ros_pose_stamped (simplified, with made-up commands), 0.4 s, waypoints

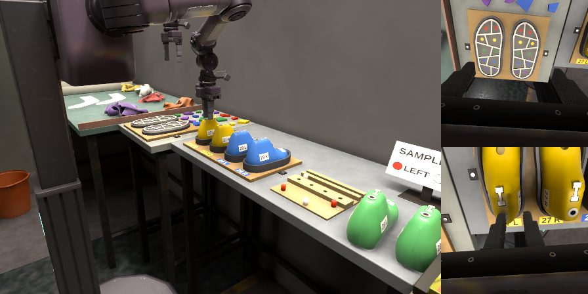R 459 38 131, 1 1 -100, 1 -100 -1, 24. L 482 358 328, 0 0 -100, 0 -100 0, 110. Base. Camera -178 -926 430, 55 76 -35, 81 -59 0
right_pose: {position: {x: 0.4593, y: 0.0381, z: 0.1307}, orientation: {x: -1.000, y: -0.005, z: -0.003, w: 0.003}}
right_gripper: {position: 0.0240}
left_pose: {position: {x: 0.4819, y: 0.3581, z: 0.3278}, orientation: {x: -1.000, y: 0.000, z: 0.001, w: 0.000}}
left_gripper: {position: 0.1100}
base: {forward: 0.0000, left: 0.0000, turn_left: 0.000}

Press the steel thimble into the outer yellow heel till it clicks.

right_pose: {position: {x: 0.4595, y: 0.0378, z: 0.1117}, orientation: {x: -1.000, y: -0.006, z: -0.002, w: 0.001}}
left_pose: {position: {x: 0.4811, y: 0.3587, z: 0.3283}, orientation: {x: -1.000, y: 0.000, z: 0.000, w: 0.001}}
base: {forward: -0.0002, left: 0.0000, turn_left: -0.001}
